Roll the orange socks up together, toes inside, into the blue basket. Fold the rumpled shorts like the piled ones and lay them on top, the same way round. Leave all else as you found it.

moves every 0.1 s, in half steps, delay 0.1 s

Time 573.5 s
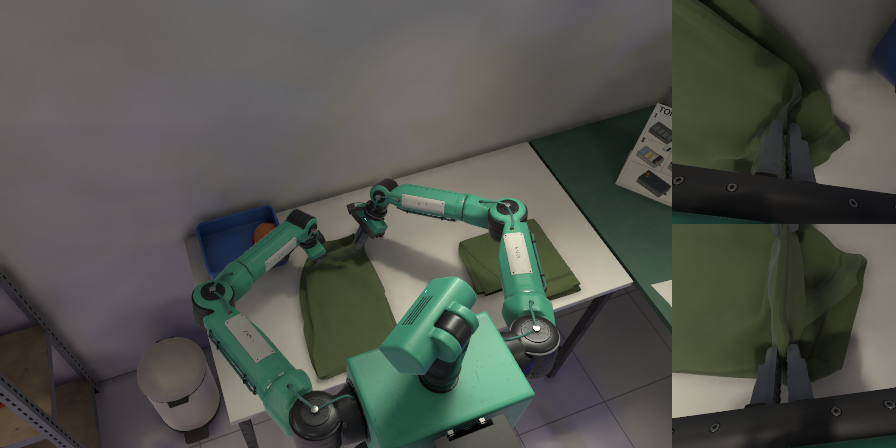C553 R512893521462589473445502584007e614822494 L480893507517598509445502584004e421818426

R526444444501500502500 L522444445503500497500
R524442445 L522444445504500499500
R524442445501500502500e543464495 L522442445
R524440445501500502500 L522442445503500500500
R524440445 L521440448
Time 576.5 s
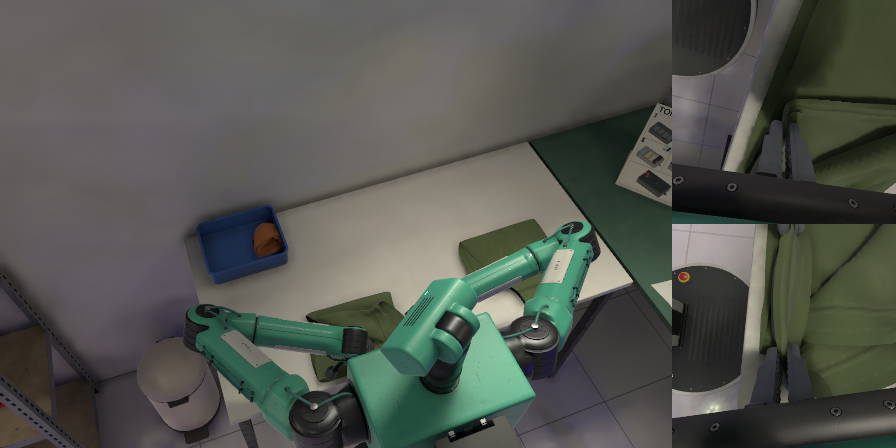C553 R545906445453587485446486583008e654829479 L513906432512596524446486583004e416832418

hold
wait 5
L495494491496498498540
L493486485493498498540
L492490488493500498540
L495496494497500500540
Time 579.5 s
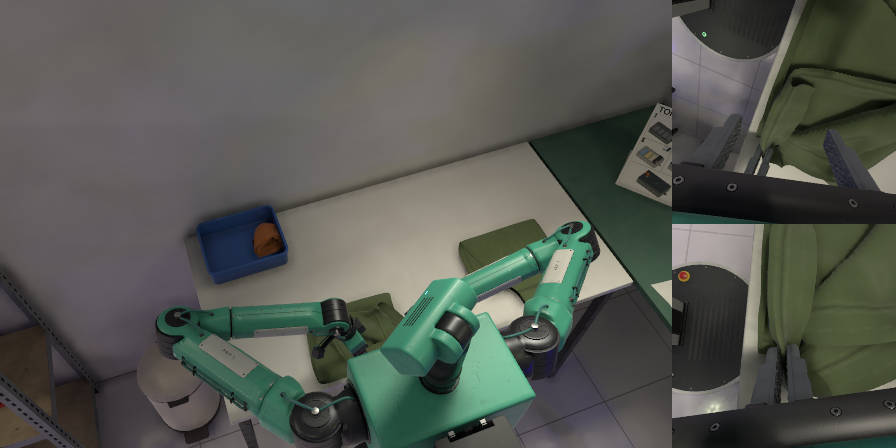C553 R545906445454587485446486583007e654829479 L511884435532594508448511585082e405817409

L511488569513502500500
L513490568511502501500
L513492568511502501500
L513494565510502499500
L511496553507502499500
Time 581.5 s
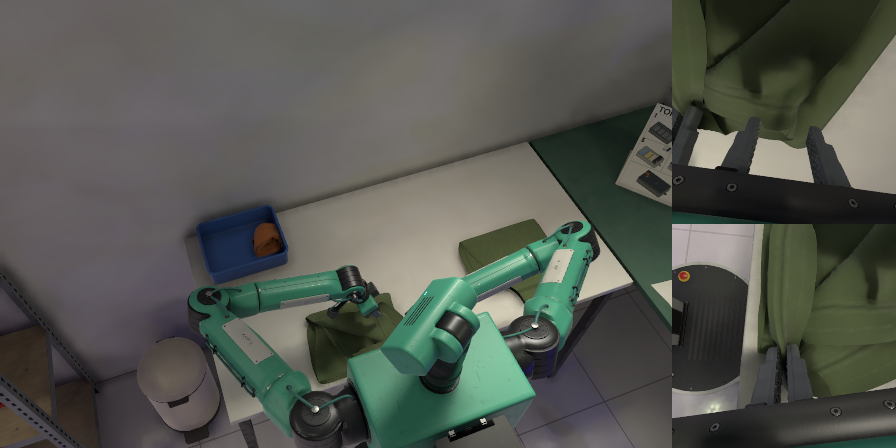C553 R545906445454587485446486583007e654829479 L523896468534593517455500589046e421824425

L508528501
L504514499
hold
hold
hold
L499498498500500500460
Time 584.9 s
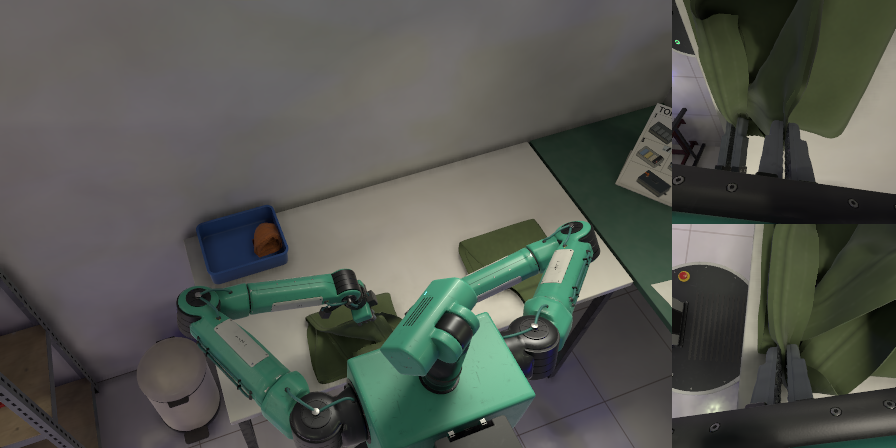C553 R545906445454587485446486583007e654829479 L520885454536593510483496598003e414815420

L493480467507526502500
L493484467507526502500
L493486470508526501500
L494488468508528501500
L494492468507528502500
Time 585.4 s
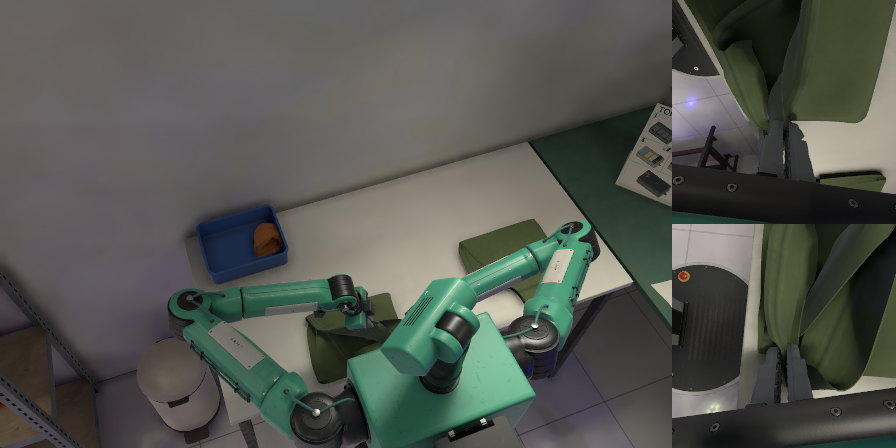C553 R545906445454587485446486583007e654829479 L518881446537592508507489599003e411812416

L493498467506526500500e490490488
L493504467506526500500
R500502497 L494510465503528500500
L496518467503528500500
L496524467503526500500
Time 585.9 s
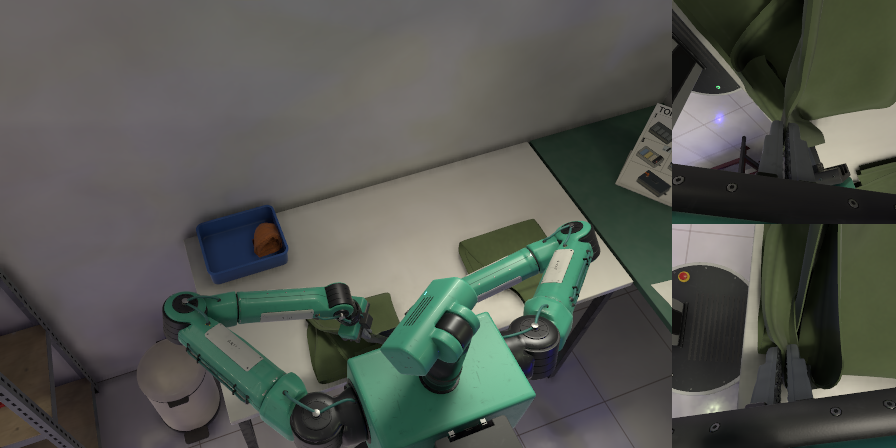C553 R545906445454587485446486583007e654829479 L517883438538592503531485594003e409812414

L494528465506526500500
L495530463506528500500
L495532463504528502500
L496536461503528500500
L495538460504528499500
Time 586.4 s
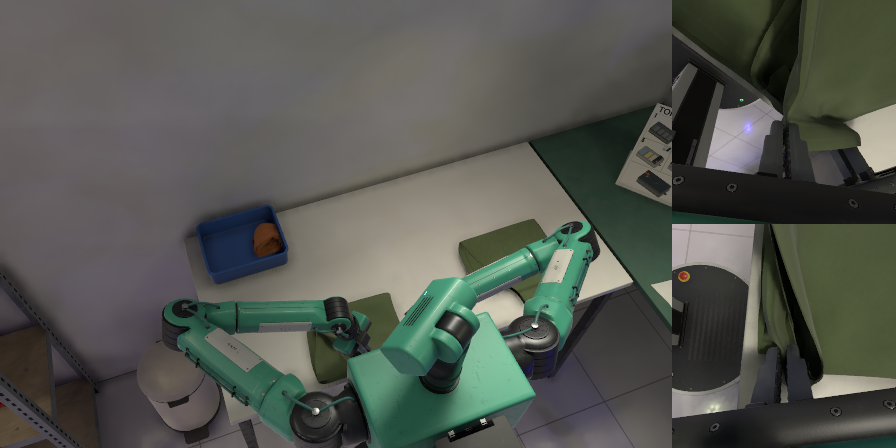C553 R545906445454587485446486583007e654829479 L516892429538593497553481583003e408817412

L494544455503528497500
L494546453503526497500e494522490
L493542458503522497500
L493532467502516499500
L495518478498510501500
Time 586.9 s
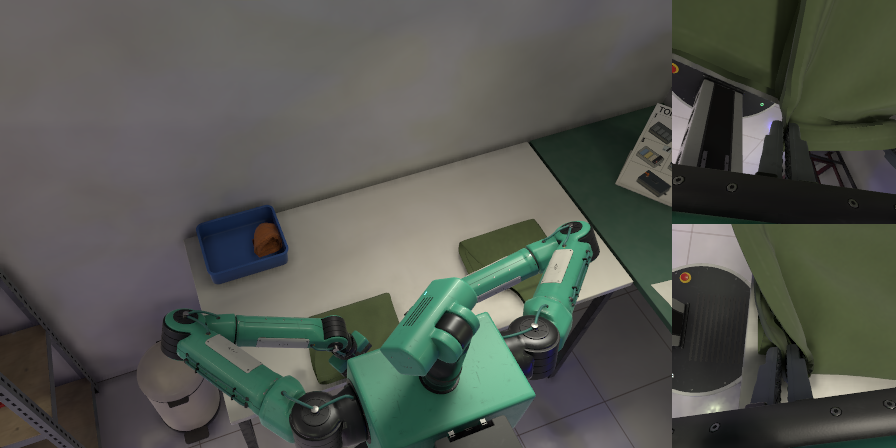C553 R545906444453587484446486583007e654829479 L515902420540592494567476570004e406823409

hold
hold
hold
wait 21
L498496494
L500492500
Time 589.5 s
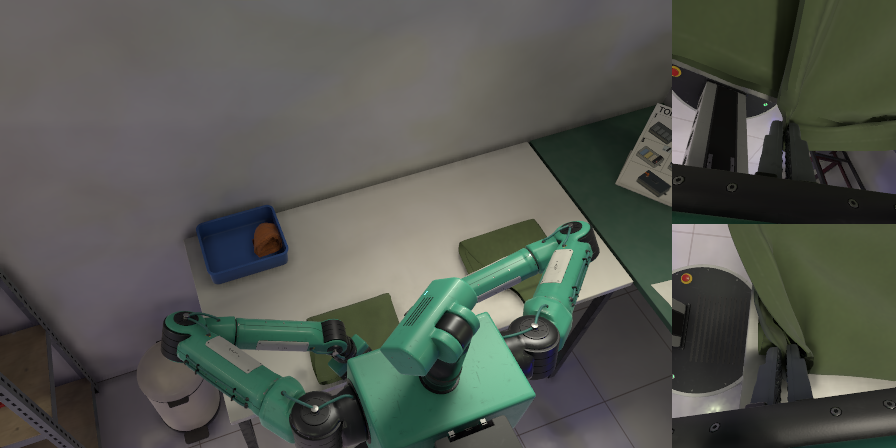C553 R544906444453587484446486583007e654829479 L515903420540592493568475569004e406824409

L503490503495504504500
L503490503
L502492499
hold
hold
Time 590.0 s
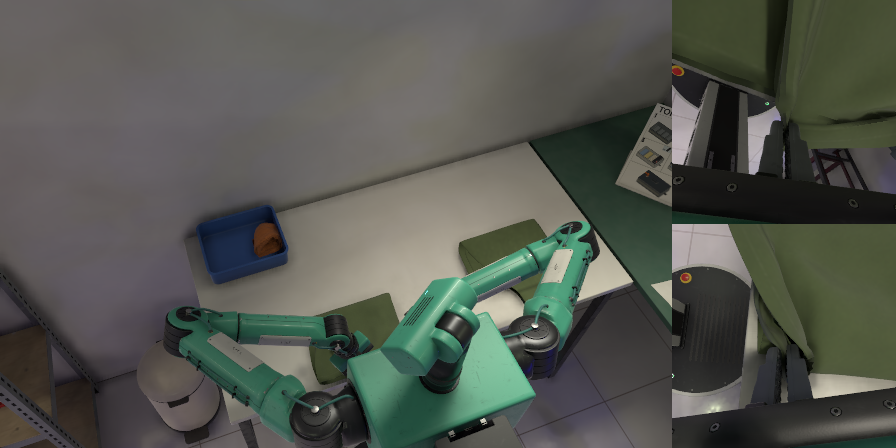C553 R545906444453587484446486583007e654829479 L516901421538592492569477568004e408822411

hold
R503496503502500499540
R503492503502500499540
R503492503503500497540
R501496502502500499540
R500498500502502499531 L499498498498500501500
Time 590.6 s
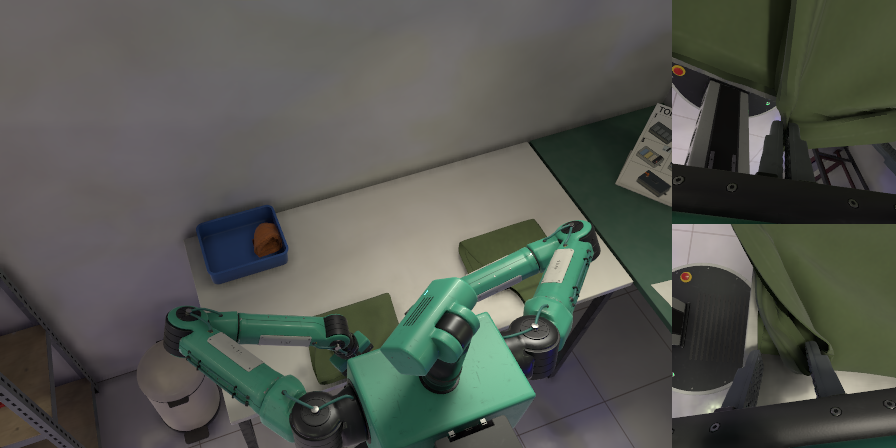C553 R545905444454588485445486583061e654828479 L515901421538592491570478568003e408822411

hold
hold
R500500500499502498500
R500500500495506491500
R498498501491510484500
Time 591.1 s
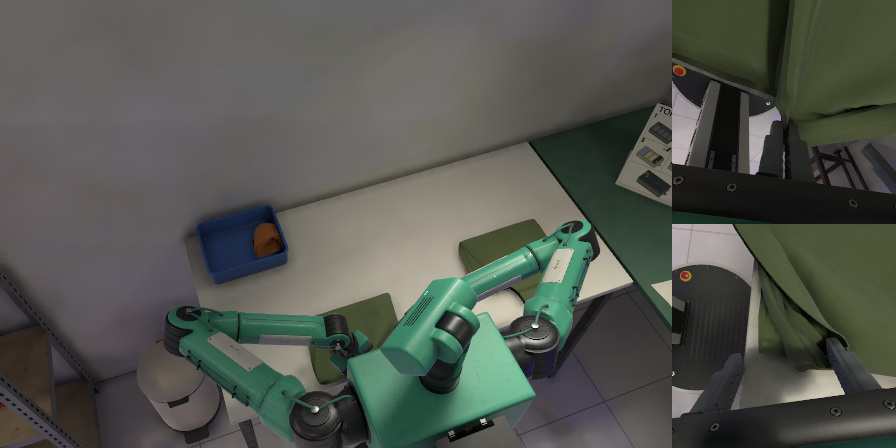C553 R545905444455588484446487583082e653828480 L515901421538592491570478568003e408822411

R497498500492512481500
R499498496492510481500
R504496480489508483500
R510496465484504487500e481492511
R513494450482502489500e484498509
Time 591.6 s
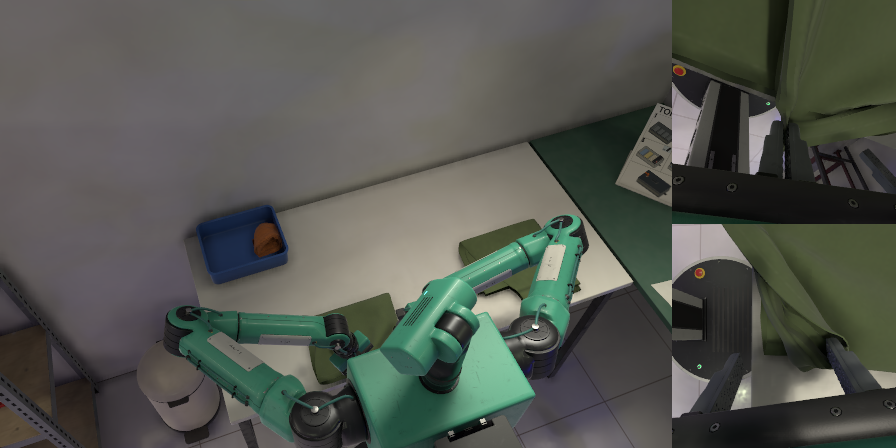C553 R545904441467592478452504587082e646827484 L515901421538592491570478568003e408822411

R515492443481500490500e487502506
R516492439481500490500
R518492440482500489500
R519490439484500490500
R520488441485500492500
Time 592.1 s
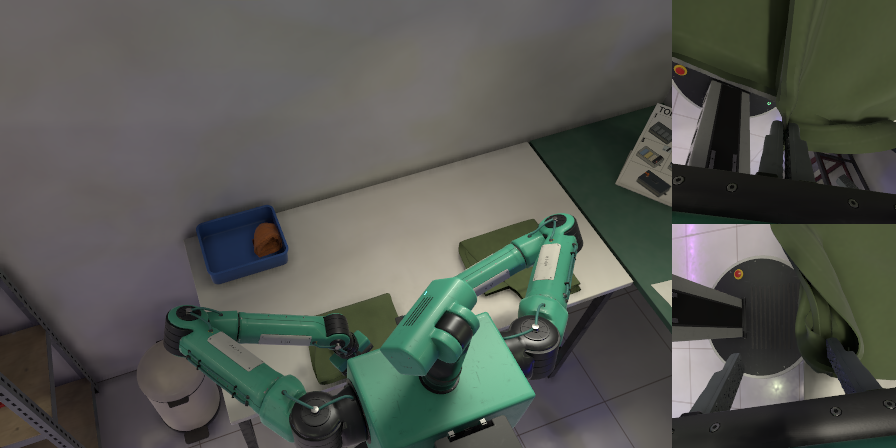C553 R549902427475590463453522585082e644829485 L515901421538592490570478568003e408822411

R519478463490500495500
R515462487
R511450507501500502500
R507444515505500503500e520456499
R501450526510500502500e514452504
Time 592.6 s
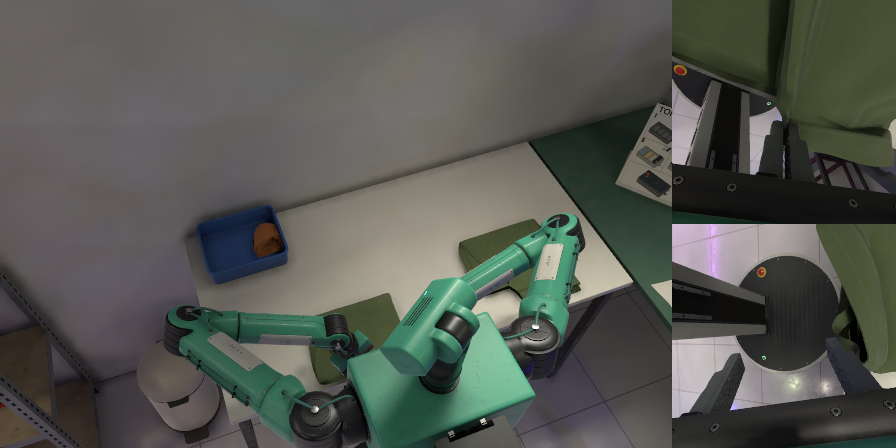C553 R553894422477588459454527584082e647824484 L515901421538592491570478568003e408822411

R497458537513502500500
R493468548514504498500
R490476553516504497500
R487484559516504497500
R484488561516504497500
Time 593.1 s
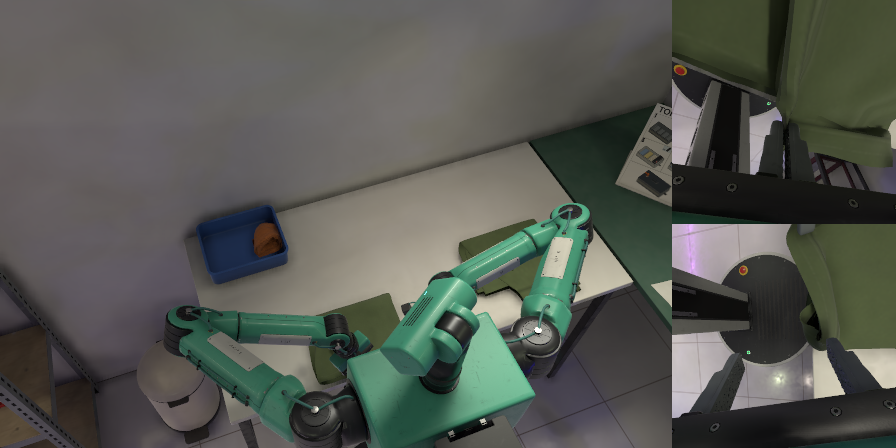C553 R552885434477593471456517588082e648815485 L515901421538592491570478568003e408822411

R485492560513504497500
R484492561513502497500e490480506
R482494560512502498500e487482506
R481496555512502498500e485484507 L500500497
R484498545509502498500
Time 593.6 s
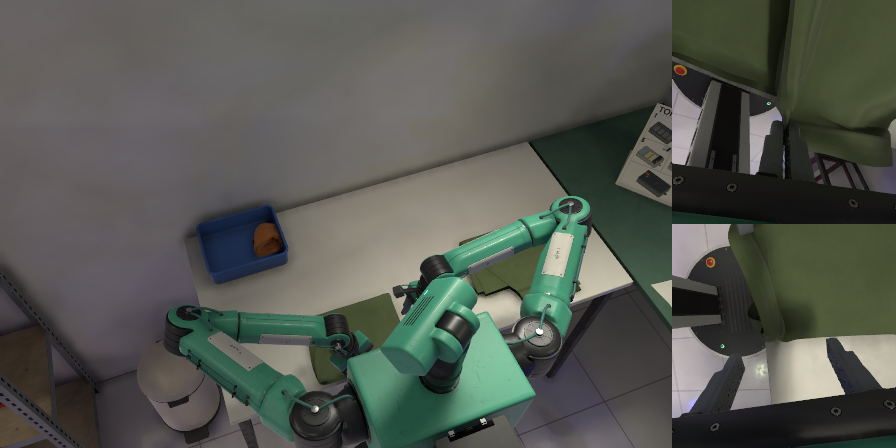C553 R547883450479596482459508591082e645811486 L515901421538592491570478568003e408822411

R487498534506502498500
R494500518
hold
R500498497501500502500
hold
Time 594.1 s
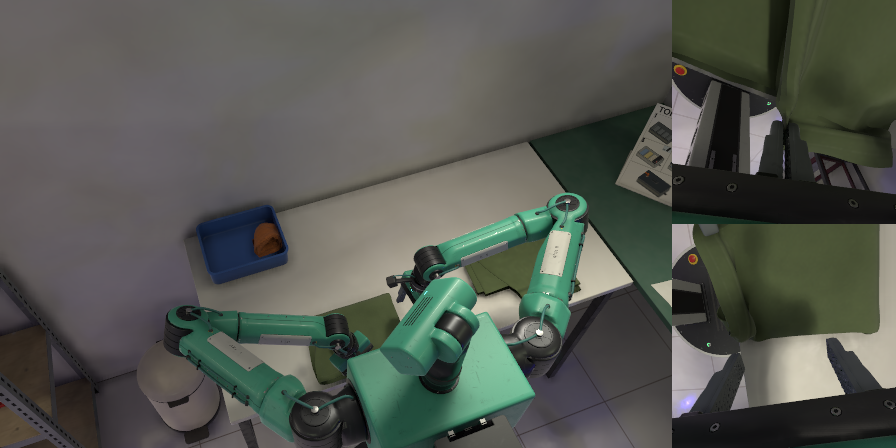C553 R545883457480597485460506591082e644810487 L515901421538592491570478568003e408822411

hold
hold
hold
hold
R500500497
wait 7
R500500500
hold
hold
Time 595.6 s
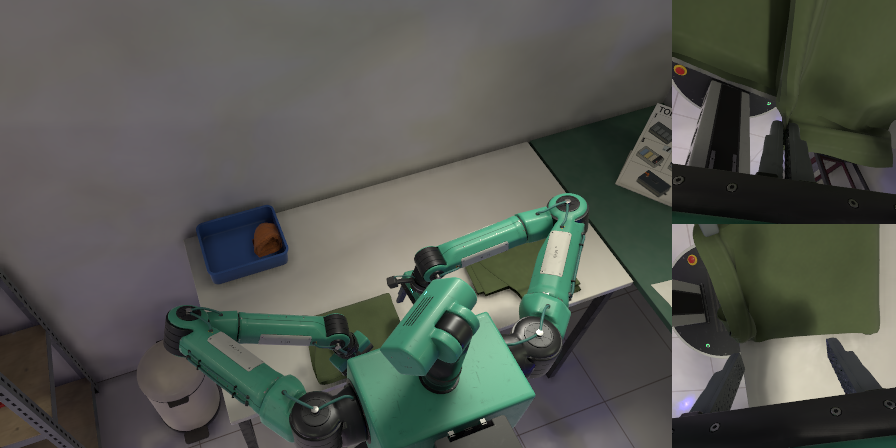C553 R545883457479597485460505591082e644810487 L515901421538592491570478568003e408822411

R500498497
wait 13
L500488500
L501478504500498500500
L499466508500496500500
L499456511500494500500
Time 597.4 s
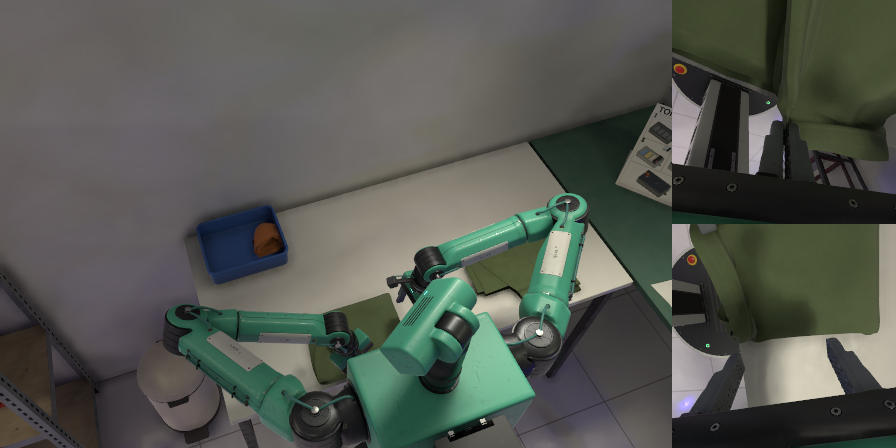C553 R545883457479597485460505591082e644810487 L515897422538592491569478569003e407819411

L500450513497494500500e494466500
L500452513497494500500e498466501
L501462510500494500500e497472500
L500472506500496500500
L500484503
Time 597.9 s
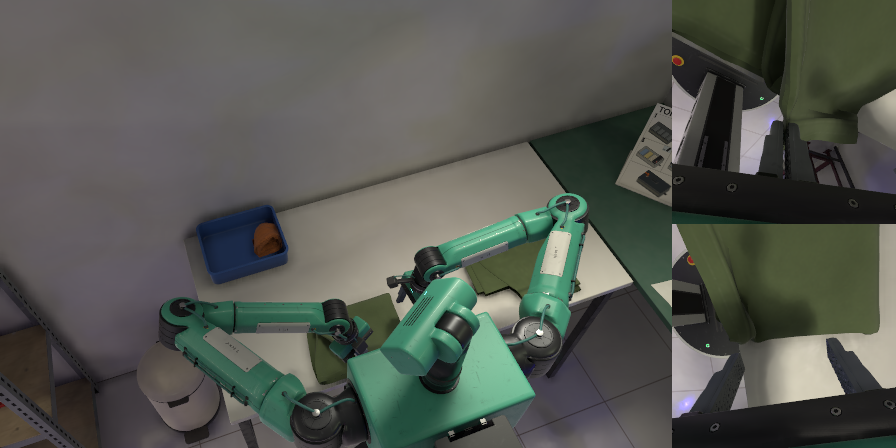C553 R545883457479597485460505591082e644811487 L515887425538592492565479573003e407812411

hold
L500498497
hold
hold
hold
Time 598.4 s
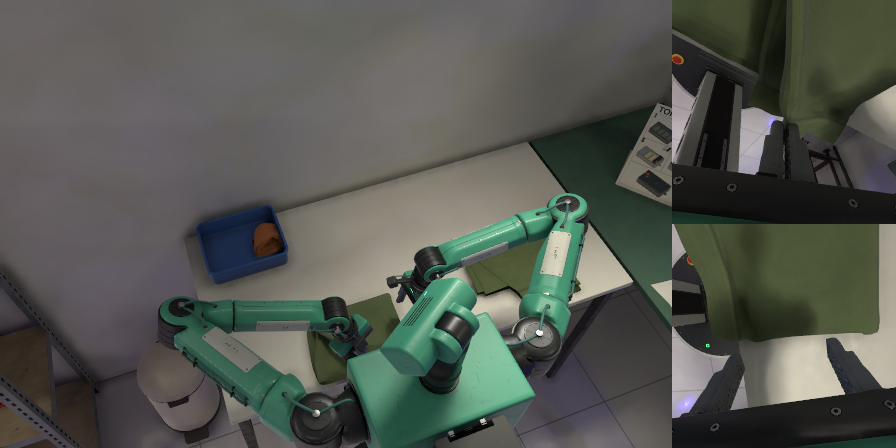C553 R545883457479597485460505591082e644811487 L515886426538592492565479573003e407811411

hold
hold
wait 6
L500510494500502500500
L501524489502504499500
L501540483504508499500
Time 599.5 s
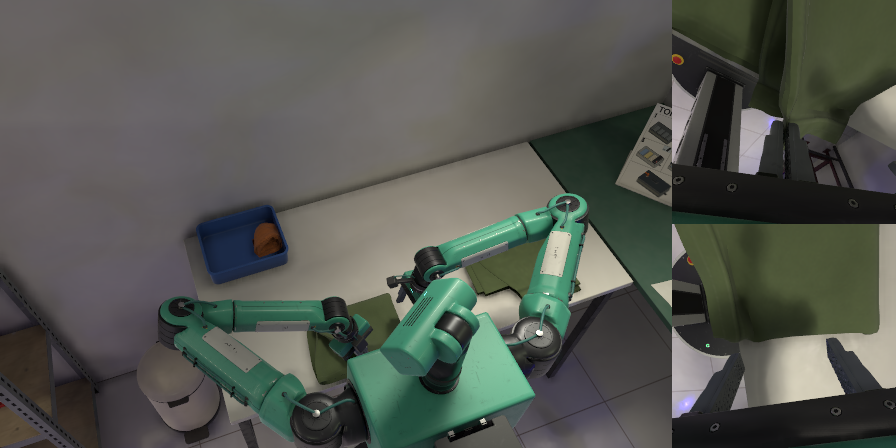C553 R545883457479597485460505591082e644811487 L515888425538592492566479572003e407813411

L502550480504510499500
L500554479504510499500
L502554480504510499500e504534499
L501544483504510499500e506526500
L501532486503508500500e504518502
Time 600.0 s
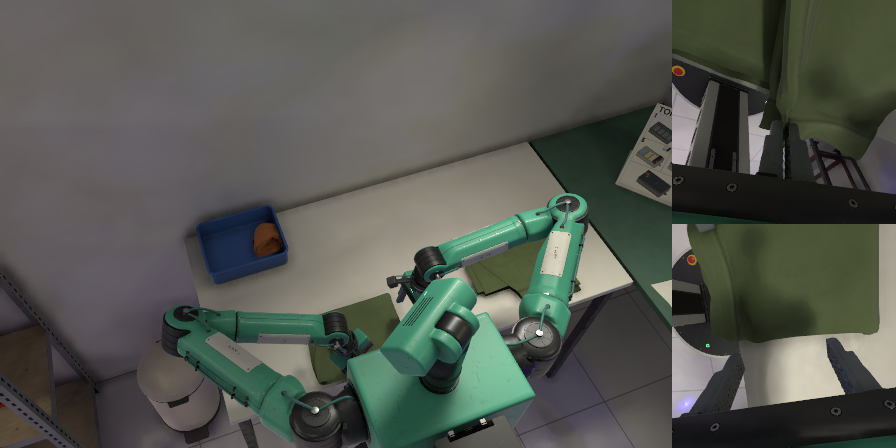C553 R545883457479597485460505591082e644810487 L515901421539592492571476566003e408822411

L501516492503504500500e503510500
hold
hold
hold
hold
R500498497500500500478 L500498497500500500540
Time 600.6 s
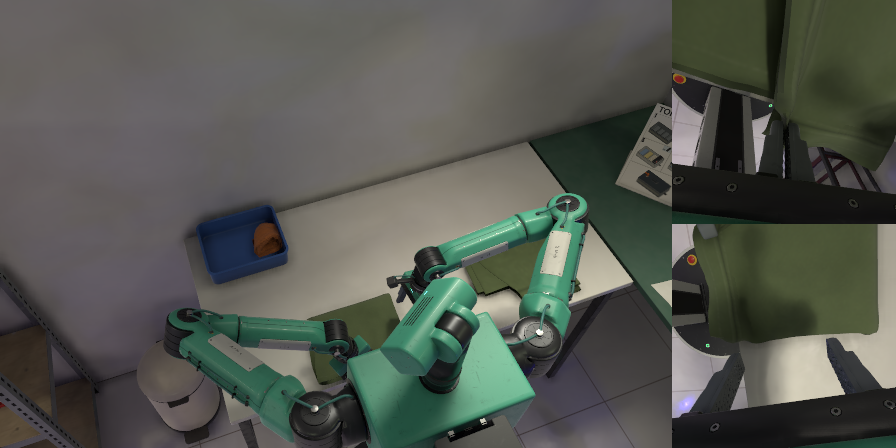C553 R545883457479597485460505591082e644810487 L515904419539592492573475563003e408824411

L500498497500500500540
L500498497500500500540
hold
hold
hold
